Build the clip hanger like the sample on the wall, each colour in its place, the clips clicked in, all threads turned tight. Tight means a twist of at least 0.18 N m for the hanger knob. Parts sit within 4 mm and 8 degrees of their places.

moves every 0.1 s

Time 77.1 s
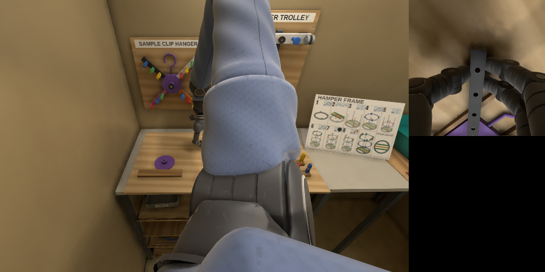C538 R501673453505600503571494570013t500482676i515518678m485518678e520484400 E430537

Rt500500499i500499500m500499500
Rt500499500i500501500m500501500
Rt500498500i500503500m500503500
Rt500497500i500504500m500504500
Rt500493500i500507500m500507500
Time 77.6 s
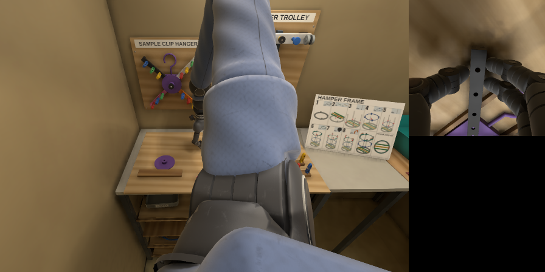C538 R501673453505600503571494570020t500478677i515521678m485521679e520484400 E430537

Ri500505500
Rm500503500
Rt500499500
Rm500500499
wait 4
R501495499
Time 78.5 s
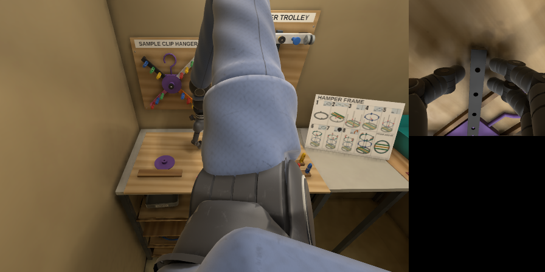C538 R501673453505600503571494570031t500472677i515526678m485526678e520484400 E430537

R501488499
R496480496
R488475490500500501500
R475477483t500497500i500503500m500503500
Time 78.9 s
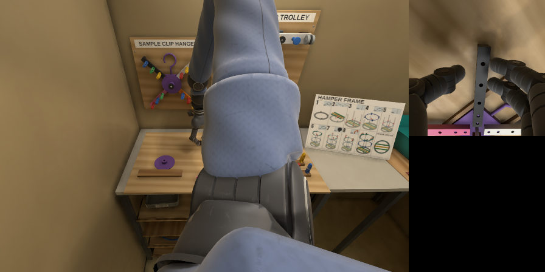C538 R499666451505600503572495570031t500472677i515526678m485526678e520478396 E430537

R463486476499500501500
R454495471498500501500i500503500m500503500e477514509
R450499469e474516511
R449500467499500502500e475518512
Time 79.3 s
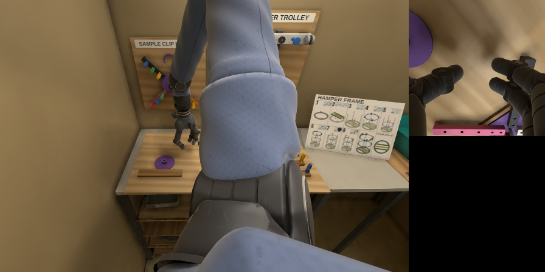C538 R477662439503600502572496570037t500469677i515529678m485529678e514475394 E430537

R450500466e475518511
R451500467498500502500e474520511
R453500469498499502500e473521511
R461501475499500502500e476520511
